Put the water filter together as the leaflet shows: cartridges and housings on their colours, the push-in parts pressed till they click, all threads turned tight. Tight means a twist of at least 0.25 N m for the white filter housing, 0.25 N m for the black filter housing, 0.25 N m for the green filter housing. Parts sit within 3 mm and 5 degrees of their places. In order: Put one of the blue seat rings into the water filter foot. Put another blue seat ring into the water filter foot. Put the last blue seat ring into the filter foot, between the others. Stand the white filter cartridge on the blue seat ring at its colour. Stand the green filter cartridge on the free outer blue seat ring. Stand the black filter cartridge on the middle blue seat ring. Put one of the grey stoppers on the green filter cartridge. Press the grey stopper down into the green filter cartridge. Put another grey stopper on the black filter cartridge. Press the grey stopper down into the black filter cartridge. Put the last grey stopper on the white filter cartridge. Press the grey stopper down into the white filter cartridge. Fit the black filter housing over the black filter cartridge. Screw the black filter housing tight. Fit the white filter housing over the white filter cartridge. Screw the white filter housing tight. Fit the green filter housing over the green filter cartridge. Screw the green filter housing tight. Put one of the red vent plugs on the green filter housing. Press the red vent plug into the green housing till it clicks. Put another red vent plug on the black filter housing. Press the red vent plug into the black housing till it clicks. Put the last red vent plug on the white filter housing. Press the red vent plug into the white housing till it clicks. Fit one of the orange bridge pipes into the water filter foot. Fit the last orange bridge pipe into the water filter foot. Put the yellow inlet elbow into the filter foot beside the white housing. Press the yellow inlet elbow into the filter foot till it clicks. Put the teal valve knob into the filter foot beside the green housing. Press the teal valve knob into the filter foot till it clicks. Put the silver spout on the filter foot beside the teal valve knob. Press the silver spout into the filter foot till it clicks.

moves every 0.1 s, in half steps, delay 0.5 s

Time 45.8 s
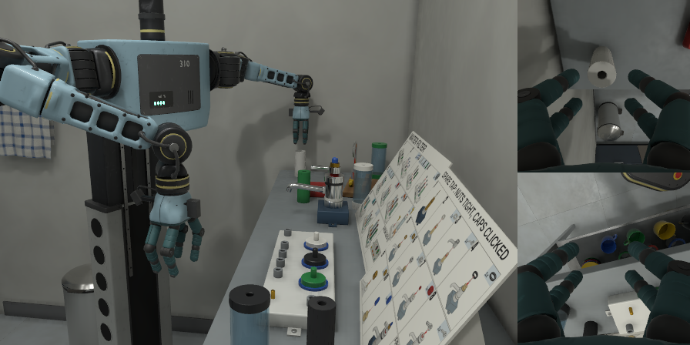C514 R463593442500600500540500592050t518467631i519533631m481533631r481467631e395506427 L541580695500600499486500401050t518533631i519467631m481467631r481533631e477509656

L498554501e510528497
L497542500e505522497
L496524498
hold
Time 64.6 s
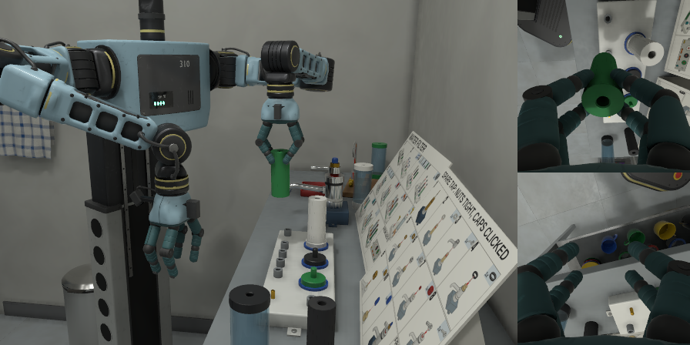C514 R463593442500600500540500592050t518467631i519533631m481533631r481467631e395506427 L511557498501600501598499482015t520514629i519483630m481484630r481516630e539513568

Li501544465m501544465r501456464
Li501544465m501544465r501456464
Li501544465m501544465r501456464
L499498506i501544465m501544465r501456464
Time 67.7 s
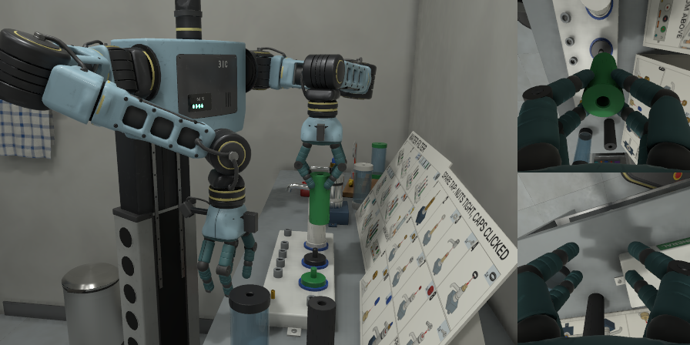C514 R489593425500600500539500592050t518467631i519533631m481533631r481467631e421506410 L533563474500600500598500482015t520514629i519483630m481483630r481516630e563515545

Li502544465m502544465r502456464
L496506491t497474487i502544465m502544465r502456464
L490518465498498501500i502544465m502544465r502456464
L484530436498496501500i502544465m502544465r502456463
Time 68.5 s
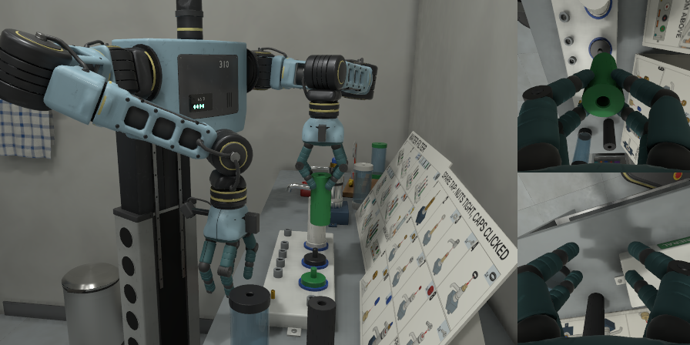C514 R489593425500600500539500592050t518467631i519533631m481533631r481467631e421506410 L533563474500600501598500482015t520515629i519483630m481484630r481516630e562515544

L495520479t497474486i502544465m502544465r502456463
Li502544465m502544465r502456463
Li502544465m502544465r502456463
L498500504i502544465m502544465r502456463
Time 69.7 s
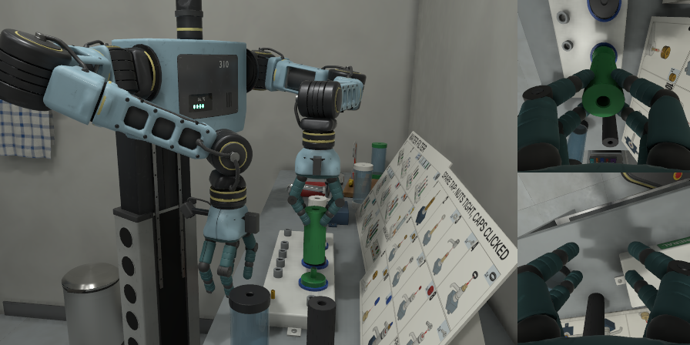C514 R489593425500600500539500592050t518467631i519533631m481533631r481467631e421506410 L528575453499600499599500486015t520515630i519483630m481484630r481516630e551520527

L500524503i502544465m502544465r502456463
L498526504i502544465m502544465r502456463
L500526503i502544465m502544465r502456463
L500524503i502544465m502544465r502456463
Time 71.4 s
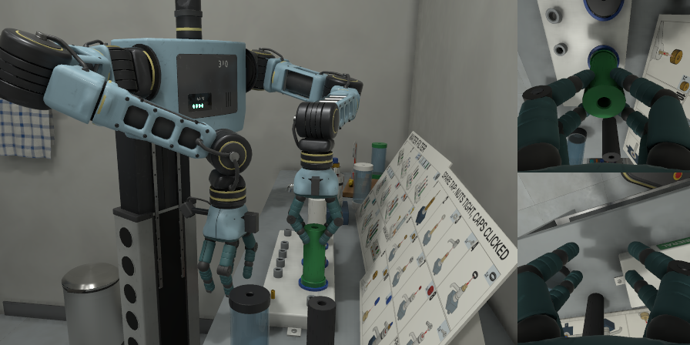C514 R489593425500600500539500592050t518467631i519533631m481533631r481467631e422506410 L528584453500600497599500486014t521514629i519483629m481485629r481516630e550524527

R553474495500492500500t500504500i500494500m500494499r500507499 Lt499492497i500513495m500513495r500486495
R582460484500486500500t500500501i500500501m500499500r500501500 Lt500501500i500499500m500499500r500501500
R596450476499482498500t500505500i500493499m500493499r500507499 L501498504t500503500i500497500m500497500r500503500
R601444463499480498500t500499500i500502500m500502500r500498500 L501490504t500504500i500496500m500496500r500504500
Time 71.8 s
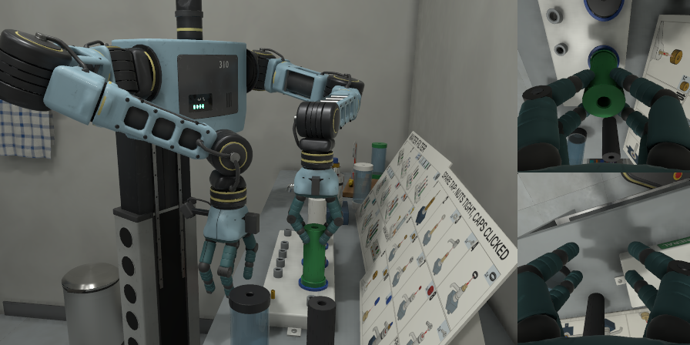C514 R489593425500600500539500592050t518467631i519533631m481533631r481467631e421506410 L528584453500600498599500486014t521514629i519483629m481484630r481516630e551524527

R599446450499480498500e578486513 L500474503t499514501i500487501m500487500r500512500
R594454436499480498500e579488518 L499450506t498516501i500485500m500485500r500514500
R586464427499480498500 L502432513t498512501i500491501m500489500r500509500
R569484434499484498500 L517432544t498504501i500497501m500496501
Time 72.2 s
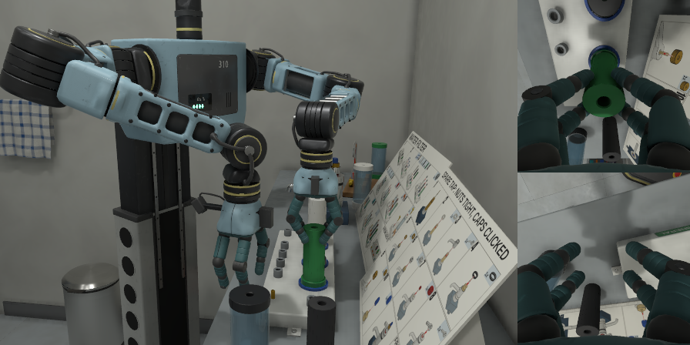C514 R499588422499600501534500594046t518468631i519531631m481531631r481470631e431504410 L528584453500600498599500486018t521516629i519481630m481482630r481518630e551524527

R549504448499486498500 L531440576i500501501m500500501
R528512470 L544458604501498502500
L550470619t500499500
L552482625503496500500r500500501
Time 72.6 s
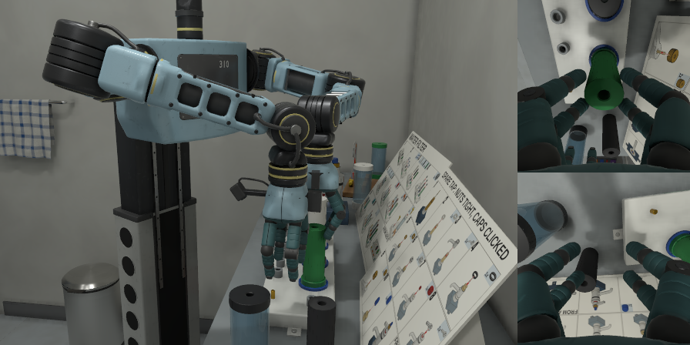C514 R517579412499600501522499598047t518468631i519532631m481532631r481469631e445502413 L528578453500600498599500486045t520530630i519469630m481470630r481530631e552520528

L552488625503494500500
L552490625503494500500
L552492625503494500500
L552494625503492500500
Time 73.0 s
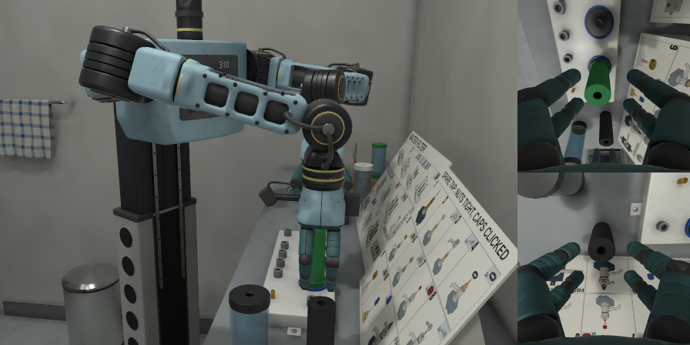C514 R525579404500600501514499599048t518468631i519532631m481532631r481468631e452504414 L533569463500600497599500486047t519532631i519469631m481468631r481531631e559518537

L552494625503492500500
L552494625503492500500
L552492625503494500500
L551490623503494500500
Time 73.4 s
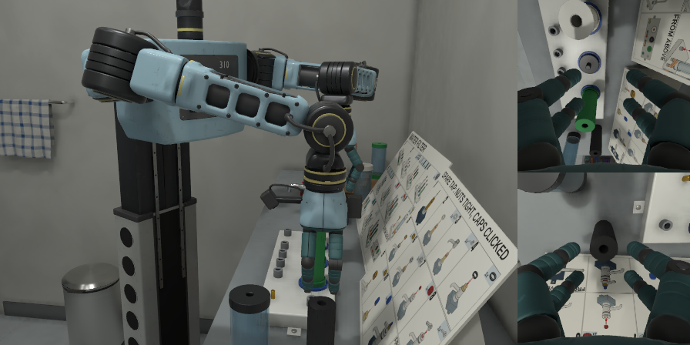C514 R525580403500600501514499599048t518468631i519532631m481532631r481468631e452505414 L544566488500600497599500489046t519531631i519469631m481469631r481532631e568517565

L551490623503494500500
L551488623503492500500
L551486623503492500500
L552484622
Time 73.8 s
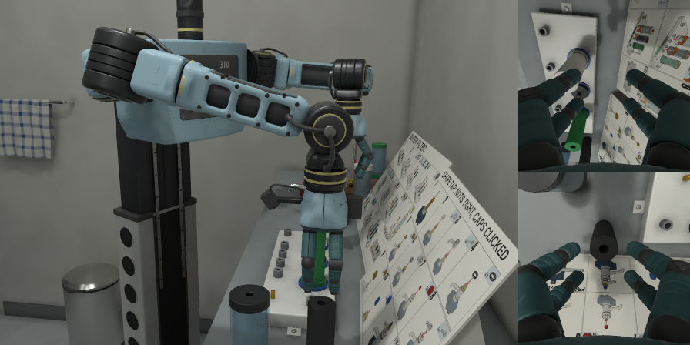C514 R525580403500600501514499599048t518468631i519532631m481532631r481468631e452505414 L552565507500600497600500494046t519531631i519469631m481469631r481532631e567516583

L552482622502494499500
L552480622502492499500
L551478623503492500500
L549476622503494500500
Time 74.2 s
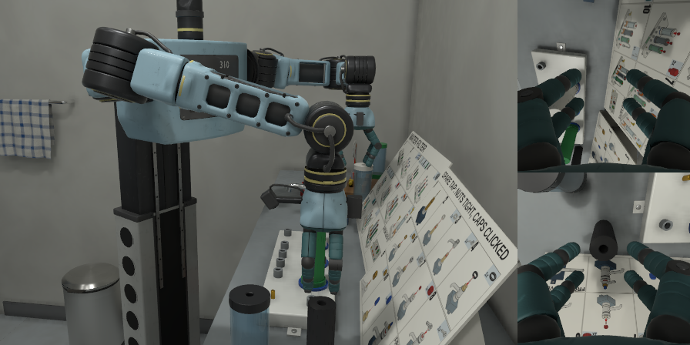C514 R525580403500600500514499599048t518468631i519532631m481532631r481468631e452505414 L562563529500600498600500497046t519531631i519469631m481469631r481532631e558513606

L551476621503494500500e442492539
L551474621502492499500e448496530
L551474621502492499500e456502524
L549480622502492499500
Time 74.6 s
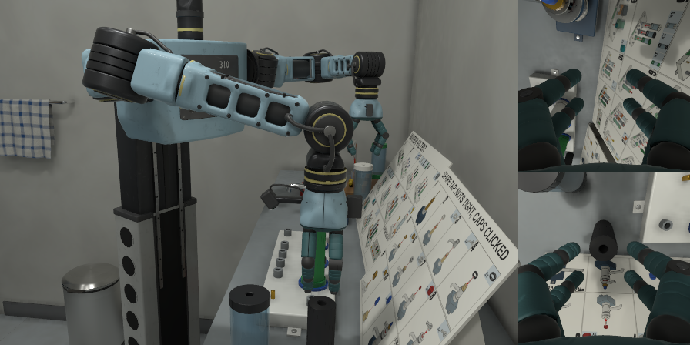C514 R525580403500600500514500599048t518468631i519532631m481532631r481468631e452505414 L572560550500600498600500502046t519531631i519469631m481469631r481532631e545508623

L551488621502494499500
L549514615502494499500
L545544605502494499500
L535578588503492498500
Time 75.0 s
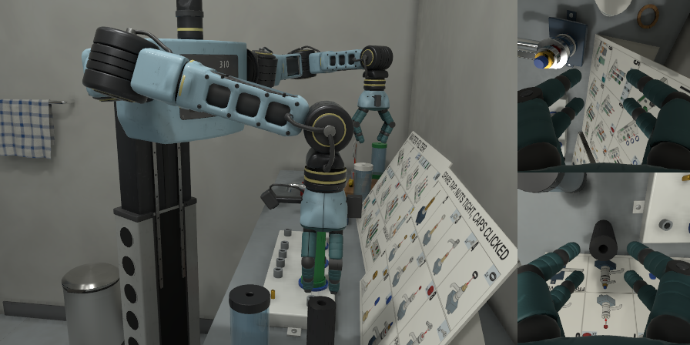C514 R525580403500600500514500599048t518468631i519532631m481532631r481468631e452505415 L582556571500600498600501506046t519531631i519469631m481469631r481532631e533506631

L528600571503492498500
L520608557
L517608544e515508494
L512602538502498499500e521516492
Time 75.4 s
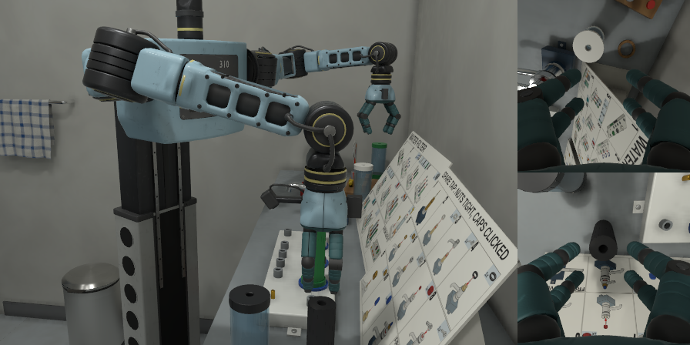C514 R525580403500600500514500599048t518468631i519532631m481532631r481468631e452505415 L592555595499600498599501510046t519531631i519469631m481469631r481532631e526505634

L511596534
L509586530
L507578527
L505564521
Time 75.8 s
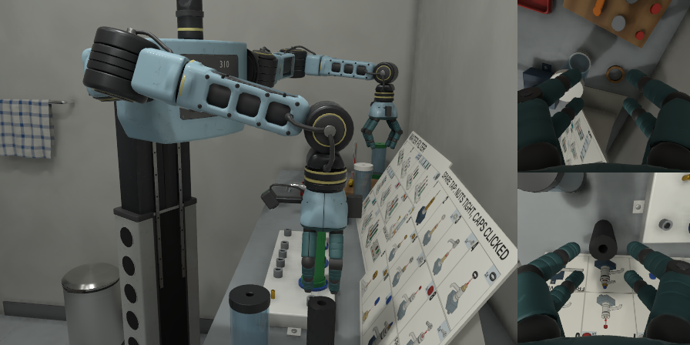C514 R526580403500600500514500599048t518468631i519532631m481532631r481468631e452505415 L598572607499600499599501514046t519531631i519469631m481469631r481532631e527506634

L503548515
L501528509
hold
hold
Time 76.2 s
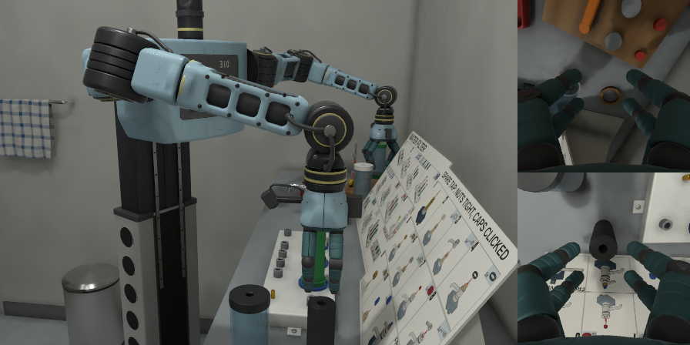C514 R526580403500600500514500599048t518468631i519532631m481532631r481468631e452505415 L600587612499600499599501515046t519531631i519469631m481469631r481532631e531507632

hold
hold
hold
L494498499
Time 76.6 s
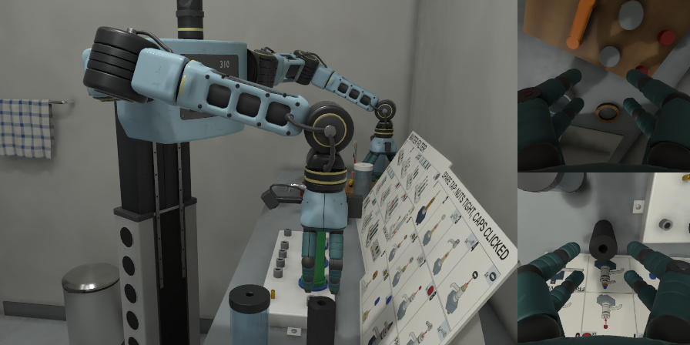C514 R526580403500600500514500599048t518468631i519532631m481532631r481468631e452505414 L602598615500600499599501515046t519531631i519469631m481469631r481532631e534509630

hold
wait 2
R499520498
R500542497497500500500
R499560498
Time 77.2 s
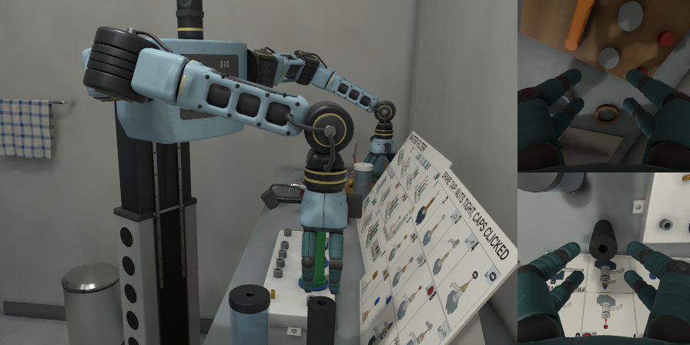C514 R526580403500600500514500599048t518468631i519532631m481532631r481468631e452505415 L601598615500600499599500515046t519531631i519469631m481469631r481532631e534509630

R498564501
R497556500
R497544500
R497526500
hold
